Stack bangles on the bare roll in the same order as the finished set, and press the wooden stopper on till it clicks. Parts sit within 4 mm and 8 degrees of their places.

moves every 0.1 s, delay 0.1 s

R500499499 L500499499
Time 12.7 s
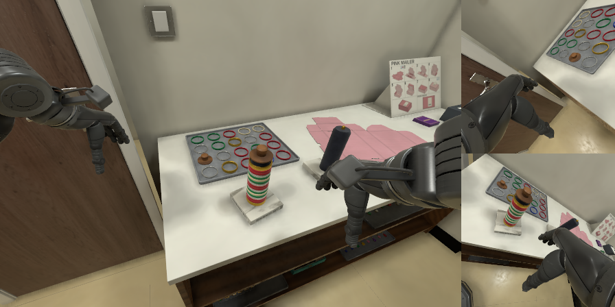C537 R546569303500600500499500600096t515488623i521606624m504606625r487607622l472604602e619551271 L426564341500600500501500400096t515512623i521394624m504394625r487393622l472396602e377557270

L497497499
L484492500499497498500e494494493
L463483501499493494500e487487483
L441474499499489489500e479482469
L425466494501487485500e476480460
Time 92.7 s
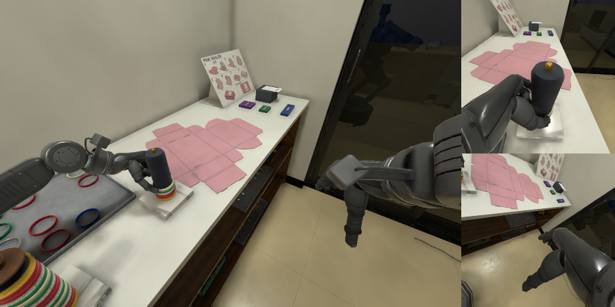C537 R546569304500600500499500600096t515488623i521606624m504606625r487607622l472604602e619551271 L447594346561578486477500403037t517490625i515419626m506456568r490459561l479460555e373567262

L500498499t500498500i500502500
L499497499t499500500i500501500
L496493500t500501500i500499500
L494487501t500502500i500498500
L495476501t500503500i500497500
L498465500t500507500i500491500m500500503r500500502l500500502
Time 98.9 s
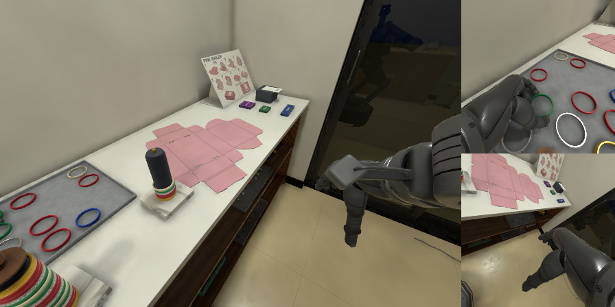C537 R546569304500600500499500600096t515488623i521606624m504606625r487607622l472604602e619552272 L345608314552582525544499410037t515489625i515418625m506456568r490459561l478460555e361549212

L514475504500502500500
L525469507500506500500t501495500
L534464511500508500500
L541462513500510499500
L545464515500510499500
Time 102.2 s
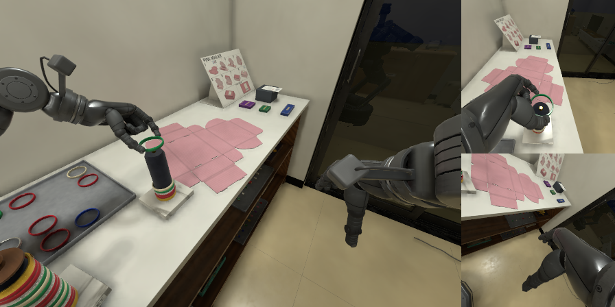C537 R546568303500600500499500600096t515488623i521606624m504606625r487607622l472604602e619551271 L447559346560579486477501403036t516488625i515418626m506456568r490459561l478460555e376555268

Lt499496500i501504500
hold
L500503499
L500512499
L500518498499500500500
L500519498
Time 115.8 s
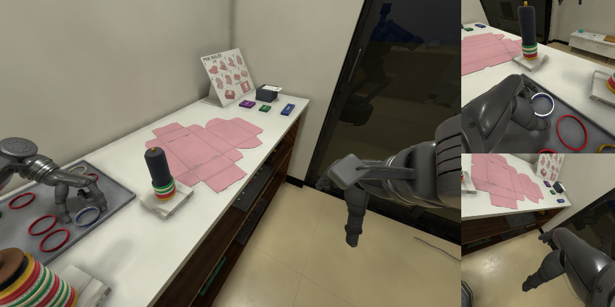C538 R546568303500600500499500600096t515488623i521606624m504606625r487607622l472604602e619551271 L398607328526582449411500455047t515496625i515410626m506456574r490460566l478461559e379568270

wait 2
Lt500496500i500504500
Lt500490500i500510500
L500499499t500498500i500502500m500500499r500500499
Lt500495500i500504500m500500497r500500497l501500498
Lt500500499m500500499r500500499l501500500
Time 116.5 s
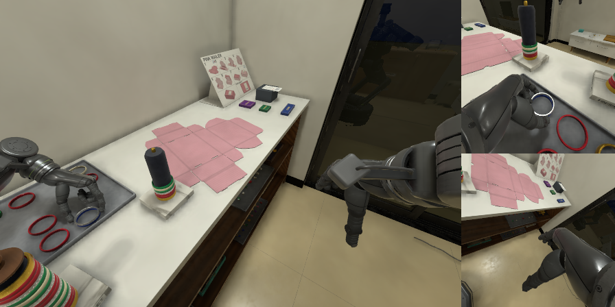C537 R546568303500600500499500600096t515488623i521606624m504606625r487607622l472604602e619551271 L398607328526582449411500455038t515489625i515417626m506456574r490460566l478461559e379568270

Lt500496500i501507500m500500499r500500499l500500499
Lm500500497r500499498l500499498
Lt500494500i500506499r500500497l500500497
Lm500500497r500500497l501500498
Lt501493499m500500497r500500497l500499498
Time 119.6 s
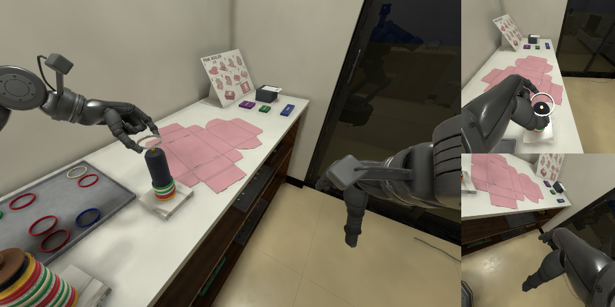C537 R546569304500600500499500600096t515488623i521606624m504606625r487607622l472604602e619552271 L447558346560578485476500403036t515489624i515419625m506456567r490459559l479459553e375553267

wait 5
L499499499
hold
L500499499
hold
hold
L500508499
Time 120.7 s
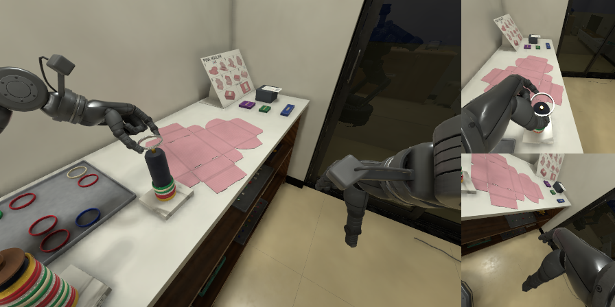C537 R546569304500600500499500600096t515488623i521606624m504606625r487607622l472604602e619552271 L447559346561578485476500403036t515489624i515419625m506456567r490459559l479459553e375553267

L500516499
L500520499t502494500
L500519498
L500519499
L500522499e497505495
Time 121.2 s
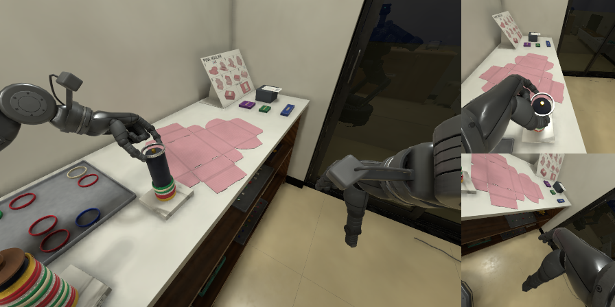C537 R546569304500600500499500600096t515488623i521606624m504606625r487607622l472604602e619552271 L447566346561578485476500403036t516489625i515419625m506456567r490459559l479459553e374556266

L501525499
L500528499
L500532499
L500533499t499494500
L500529499
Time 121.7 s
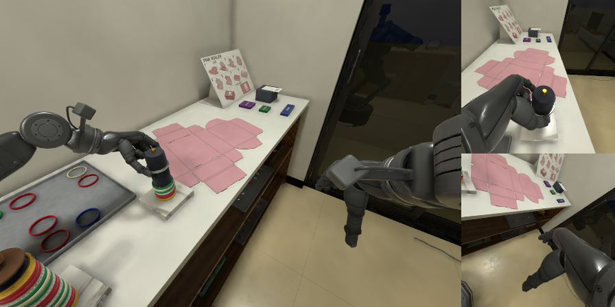C537 R546569304500600500499500600096t515488623i521606624m504606625r487607622l472604602e619552271 L447579346561578485476500403036t517489625i515419625m506456567r490459559l479459553e373560263

L500523499
L500516499
L501510499
L501504499
hold
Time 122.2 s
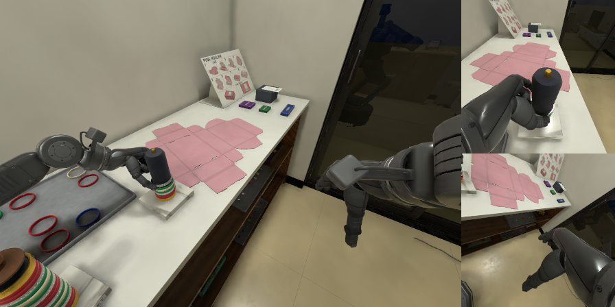C537 R546569304500600500499500600096t515488623i521606624m504606625r487607622l472604602e619552271 L447591346561578485476500403036t515489625i515419625m506456567r490459559l479459553e373564262

L500499499
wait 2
L500498499t500497500i500503500
L499496499t500501500i500501500
L496492500i500499500
L494487501t500502500i500498500
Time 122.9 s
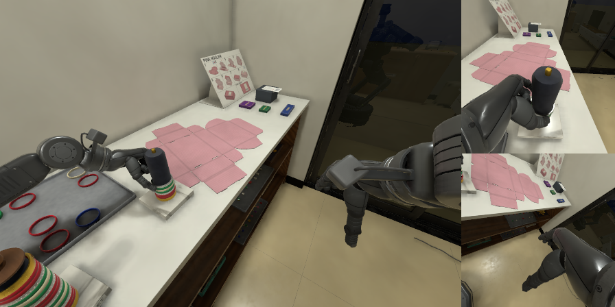C537 R546569304500600500499500600096t515488623i521606624m504606625r487607622l472604602e619552271 L447591346561578485476500403037t515489625i515419625m506456567r490459559l479459553e373564262

L495477500t500502500i500498500
L498466499t500503500i500497500
L500453499t500508500i500491500m500500503r500500502l500500502e502482507
L500444499500499501500m500500505r500502503e503478508
L492443499500495501500m500500506r500502503e501478504
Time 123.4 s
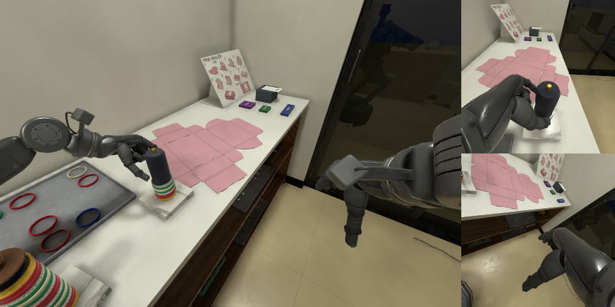C537 R546569303500600500499500600096t515488623i521606624m504606625r487607622l472604602e619551271 L445578346561578485476500403044t515494625i515413626m506456567r490459560l479459554e373560263

L482448498500491501500r500501503l500500502e497480496
L464465497500489501500
L449481497500489501500m500500501r500500502
L441495498500489501500m500500501r500500502l500500502
L440503499500489501500
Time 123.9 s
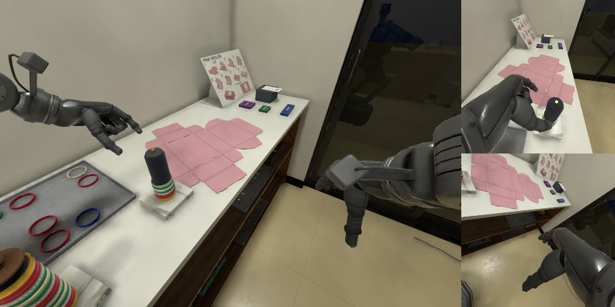C537 R546569303500600500499500600096t515488623i521606624m504606625r487607622l472604602e618551271 L432557346561579494490500400051t515499625i515408625m506456573r490461564l478459557e370552259

L442511502500488501500r500499501l501502503
L445518504500488501500
L448525507500488501500l500501501
L452531509500489501500
L457537511500489502500e497505492
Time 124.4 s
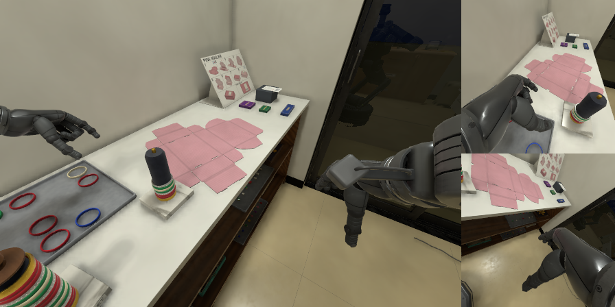C537 R546569304500600500499500600096t515488623i521606624m504606625r487607622l472604602e619552272 L404564348560580506510500401051t515499625i515408625m506456574r490460566l479461560e365554249

L461541513500488502500e498504494
L466545514500488502500
L470547515500488501500
L474548515500488501500
L478546515500488501500
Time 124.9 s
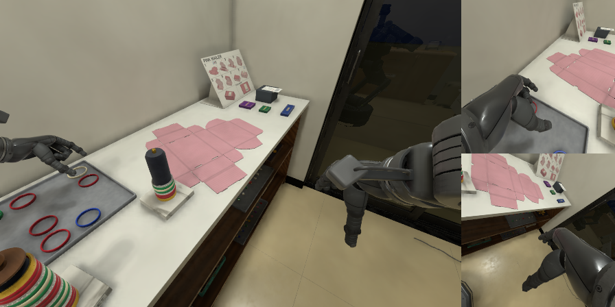C537 R546569304500600500499500600096t515488623i521606624m504606625r487607622l472604602e619552272 L384586356556581517529499404051t515499625i515408625m506456574r490460566l478461560e365557246

L484538513500490502500
L489528509500492502500
L494516505500495501500
L497508502
L499503501
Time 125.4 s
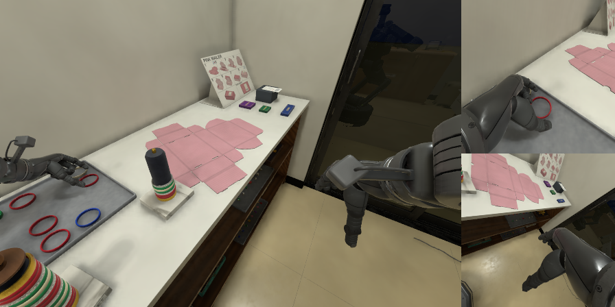C537 R546569304500600500499500600096t515488623i521606624m504606625r487607622l472604602e619552271 L376603362552582525544500410051t515499625i515408625m506456574r490460566l478461560e366562249

hold
hold
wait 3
L502497499
hold
hold
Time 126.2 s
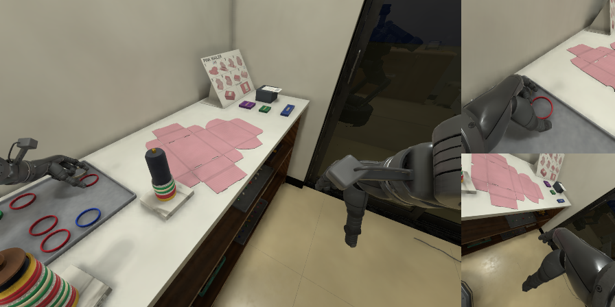C537 R546569304500600500499500600096t515488623i521606624m504606625r487607622l472604602e619552271 L376604362551582525544500410051t515499625i515408625m506456574r490460566l478461560e367563250

hold
L501504500500499500500t500497500i500503500
L501510500i500504500m500500499r500500499l501500499
L501511500t499500500i500502500m500500501r499500500l501500500
L501507500t499500500i500502500m500500501
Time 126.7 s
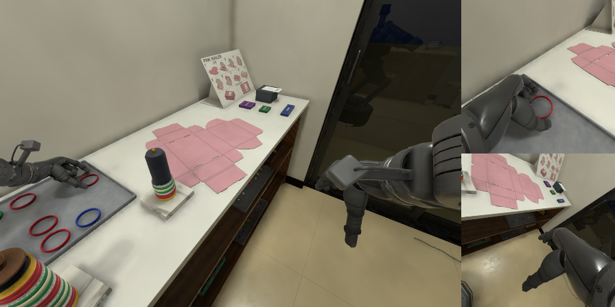C537 R546569304500600500499500600096t515488623i521606624m504606625r487607622l472604602e619552271 L376607363551582525545500411048t516496625i515411625m506456574r490460565l479461559e367563250

L501503499t500496500i500504500m500500498r500500499l500500499
Lt500501500i500501500m500500499r500500501l499500500
Lt500497500i500504500m500500499r500500499l500500499
Lt499497500m500500498r500499498l500499498
Lm500500497r500500497
L500500499t499497500i500504500m500500497r500500497l501500497
Lt499496500i500504500m500500497r500499498l501500498
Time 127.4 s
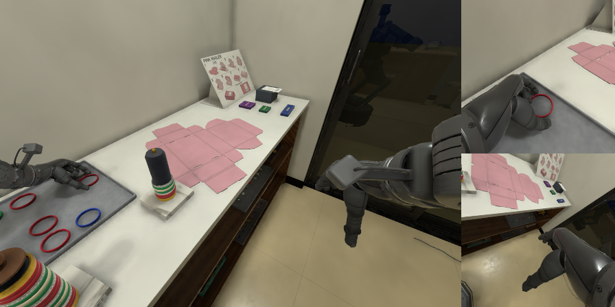C537 R546569304500600500499500600096t515488623i521606624m504606625r487607622l472604602e619552272 L376608363551582525545500411044t516495625i515414625m506456571r490460563l478460557e367564250

L499501499i500504500r500499498
Lt499496500i500504500
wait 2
Lt499496500i500504500
hold
L501499499
L501496499
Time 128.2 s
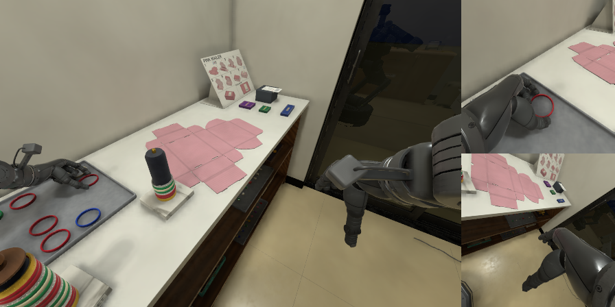C537 R546569304500600500499500600096t515488623i521606624m504606625r487607622l472604602e619552272 L375608363551582526545500411039t516491625i516419625m506456568r490459561l479460555e367564250

L501492499
L500487499t500496500i500504500
L505480498500501500500
L512475496500504499500e498490499
L522469495500507499500
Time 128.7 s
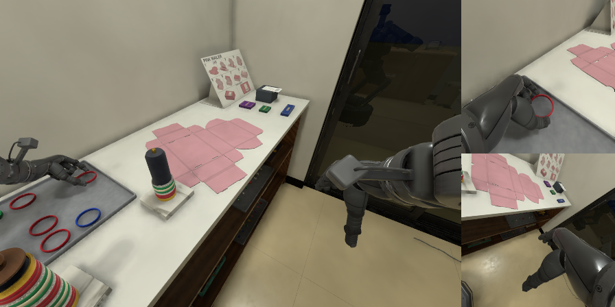C537 R546569304500600500499500600096t515488623i521606624m504606625r487607622l472604602e619552271 L376603362552582525544499410038t515491625i516420626m506456568r490459561l479460555e367563250

L529462494500510499500
L534458492500512499500
L537456491501512499500
L539459491501512499500
L541461491500513499500
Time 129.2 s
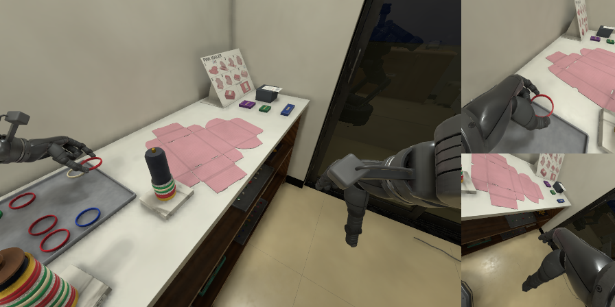C537 R546568303500600500499500600096t515488623i521606624m504606625r487607622l472604602e619551271 L392584359556581516528499404038t516491625i516420626m506456568r490459561l479460555e366558250

L543464491500513499500
L546466490500513499500
L548470489500513499500
L549472489500513498500e506492513
L550476489500512498500
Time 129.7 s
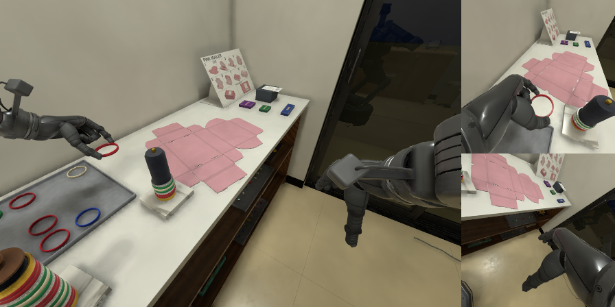C537 R546568303500600500499500600096t515488623i521606624m504606625r487607622l472604602e619551271 L414568354560580503506499400038t516491625i516420626m506456568r490459561l479460555e368555254

L550478488500512499500
L552481488500513499500
L551483489501512499500
L546487490500511499500
L536492491500509499500
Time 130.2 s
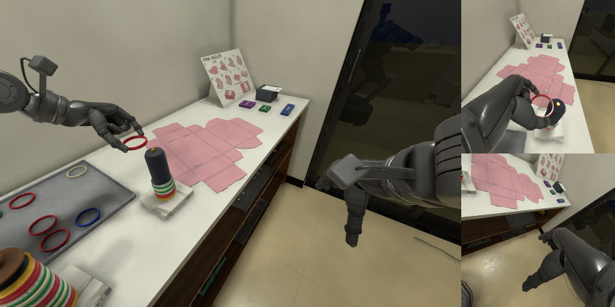C537 R546568303500600500499500600096t515488623i521606624m504606625r487607622l472604602e619551271 L438559348560579491485500401038t516491625i516420626m506456568r490459561l479460555e372552263

L524497494500507499500
L514500496500504499500t501496500i499504500
L507500498500502499500
hold
hold
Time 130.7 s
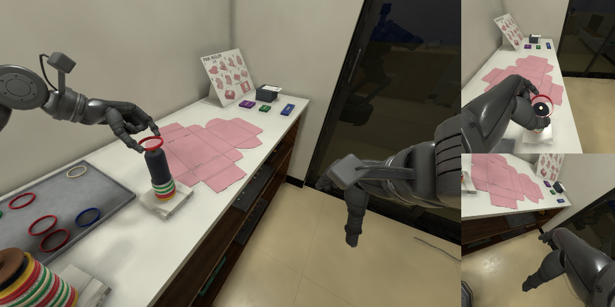C537 R546568303500600500499500600096t515488623i521606624m504606625r487607622l472604602e619551271 L448558346560578485477500403038t516491625i514420626m506456568r490459561l479460555e375552267

hold
hold
hold
L499500499
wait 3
L501507499e498500497
L501516500
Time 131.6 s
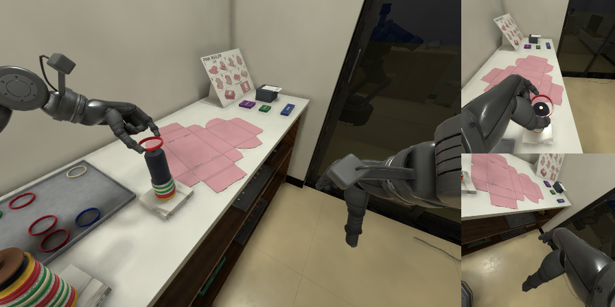C537 R546568303500600500499500600096t515488623i521606624m504606625r487607622l472604602e619551271 L447558346561578485477500403038t516491625i514420626m506456568r490459561l479460555e375553267

L501520500t499496500i501504500
L500519499
L499518499
L499519499
L500522499
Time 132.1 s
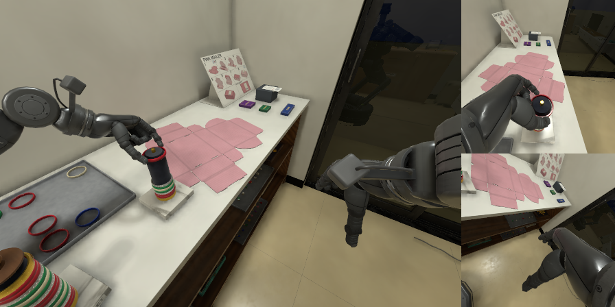C537 R546568303500600500499500600096t515488623i521606624m504606625r487607622l472604602e619551271 L447567346561578485477500403038t515491625i515420626m506456568r490459561l479460555e374555265

L501525499
L501528499
L500528499
L500525499
L500520499
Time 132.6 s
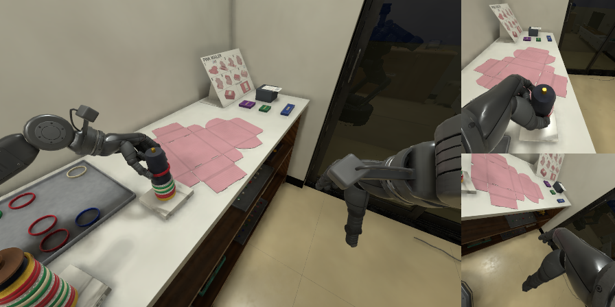C537 R546568303500600500499500600096t515488623i521606624m504606625r487607622l472604602e619551271 L447580346561578485477500403038t515491625i515420626m506456568r490459561l479460555e373560263

L500514499
L500509499
hold
hold
hold
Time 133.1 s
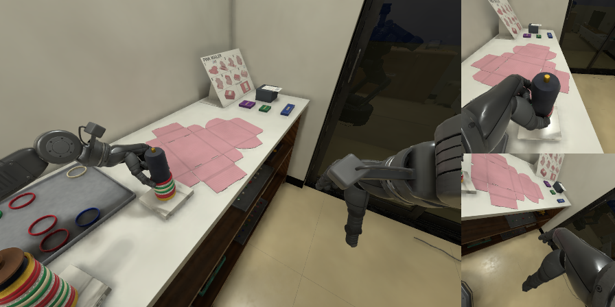C537 R546568303500600500499500600096t515488623i521606624m504606625r487607622l472604602e619551271 L447587346561578485477500403038t515491625i515420626m506456568r490459561l479460555e373563263

L500499499t500498500i500502500
L499497500t500501500i500501500
L496493500i500499500e499494499
L494487500t500502500i500498500
L495476500t500502500i500497500
L499467500t500508500i500490500m500500503r500500502l500500502
L501453500i500490500m500500504r500501503
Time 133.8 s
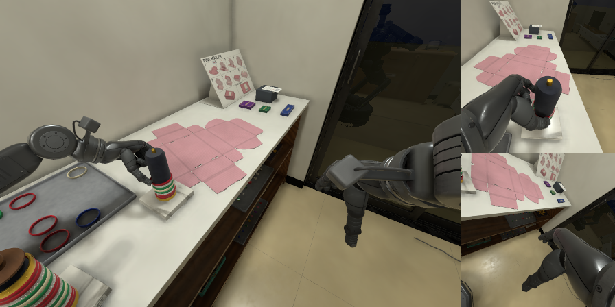C537 R546569304500600500499500600096t515488623i521606624m504606625r487607622l472604602e619552271 L445583347561578485477500403041t515493625i515418626m506456568r490459561l479460555e373561263

L499446499t500504500m500500504
L486449497501501501500m500500503r500500502l500500502
L471461495r500500502
L456480493500501501500r500500502
L446496491500502501500l500501501e488498479
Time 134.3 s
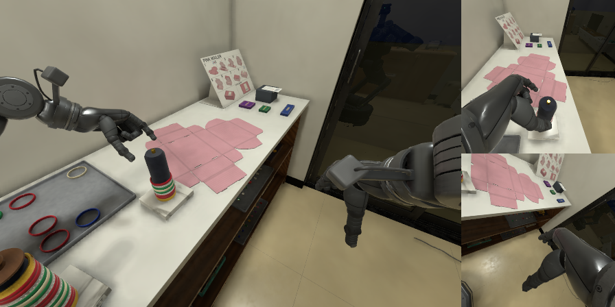C537 R546569304500600500499500600096t515488623i521606624m504606625r487607622l472604602e618552271 L440561346560579486476500403051t515499625i515408626m506457574r490460565l479460558e373554264

L441508490e487500477
L442513490500502501500
L444516489
L446519487501502501500
L447523485
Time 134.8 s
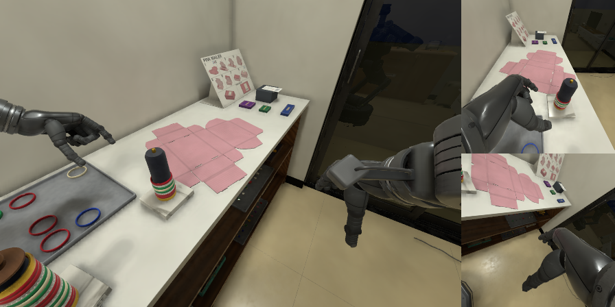C537 R546569303500600500499500600096t515488623i521606624m504606625r487607622l472604602e619551271 L413564342559580484474500404051t515499625i515408626m506457574r490460566l478461559e368554254

L449526484500501502500
L452529483500501502500
L457533481500502501500
L460537479500502501500
L464540478
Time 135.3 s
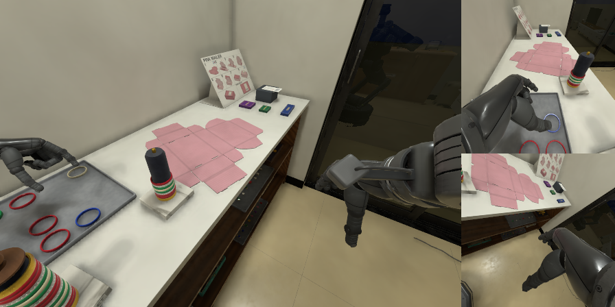C537 R546568304500600500499500600096t515488623i521606624m504606625r487607622l472604602e619551271 L388578334557581483471501404051t515499625i515408626m506457574r490460566l478461559e364557245

L470542478500501502500
L476542478501502502500
L483535481
L488527485
L494517491
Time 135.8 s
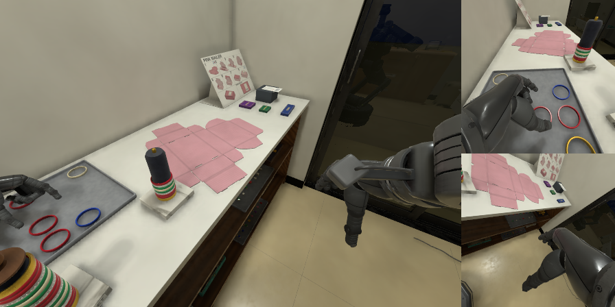C537 R546568304500600500499500600096t515488623i521606624m504606625r487607622l472604602e619552272 L373599324555582483469501405051t515499625i515408626m506457574r490460566l478461559e363560237

L497509495
L500502497
hold
hold
hold
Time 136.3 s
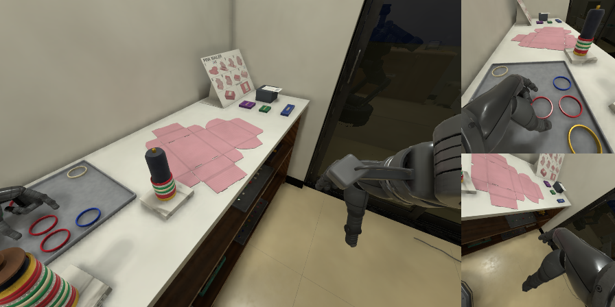C537 R546569304500600500499500600096t515488623i521606624m504606625r487607622l472604602e619552272 L371604321555582483469501405051t515499625i515408626m506457574r490460566l478461559e362560236

hold
hold
hold
L502498500
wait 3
L501504499t500499500e499498504
L501510500499501501500t500497500i500503500
